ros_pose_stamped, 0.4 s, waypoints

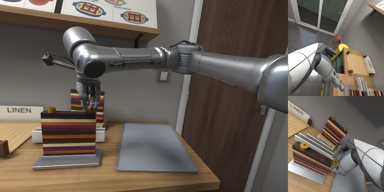R 673 -123 217, 0 0 -100, 77 -63 0, 25, tips 15 30 134, 26 73 136, 6 70 134, -12 69 132. L 574 229 371, 64 -49 -59, -36 -87 33, 104, tips 9 10 133, 25 -112 135, 7 -113 135, -11 -113 131. Base. Camera 195 89 386, 66 -72 -21, -72 -69 9
right_pose: {position: {x: 0.6731, y: -0.1229, z: 0.2175}, orientation: {x: 0.904, y: 0.428, z: 0.001, w: 0.000}}
right_gripper: {position: 0.0247}
right_thumb: {thumb_x: 0.0153, thumb_y: 0.0304, thumb_z: 0.1337}
right_index: {index_x: 0.0262, index_y: 0.0728, index_z: 0.1355}
right_middle: {middle_x: 0.0060, middle_y: 0.0699, middle_z: 0.1340}
right_ring: {ring_x: -0.0116, ring_y: 0.0687, ring_z: 0.1315}
left_pose: {position: {x: 0.5745, y: 0.2288, z: 0.3707}, orientation: {x: 0.885, y: -0.100, z: 0.390, w: 0.233}}
left_gripper: {position: 0.1037}
left_thumb: {thumb_x: 0.0088, thumb_y: 0.0099, thumb_z: 0.1331}
left_index: {index_x: 0.0249, index_y: -0.1125, index_z: 0.1348}
left_middle: {middle_x: 0.0065, middle_y: -0.1125, middle_z: 0.1353}
left_ring: {ring_x: -0.0114, ring_y: -0.1133, ring_z: 0.1313}
base: {forward: 0.0000, left: 0.0000, turn_left: 0.000}

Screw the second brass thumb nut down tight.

right_pose: {position: {x: 0.6733, y: -0.1231, z: 0.2171}, orientation: {x: 0.800, y: 0.600, z: -0.001, w: 0.001}}
right_gripper: {position: 0.0314}
right_thumb: {thumb_x: 0.0147, thumb_y: 0.0272, thumb_z: 0.1338}
right_index: {index_x: 0.0257, index_y: 0.0747, index_z: 0.1355}
right_middle: {middle_x: 0.0070, middle_y: 0.0750, middle_z: 0.1346}
right_ring: {ring_x: -0.0116, ring_y: 0.0745, ring_z: 0.1315}
left_pose: {position: {x: 0.5745, y: 0.2292, z: 0.3706}, orientation: {x: 0.885, y: -0.101, z: 0.390, w: 0.233}}
base: {forward: 0.0000, left: -0.0001, turn_left: -0.001}
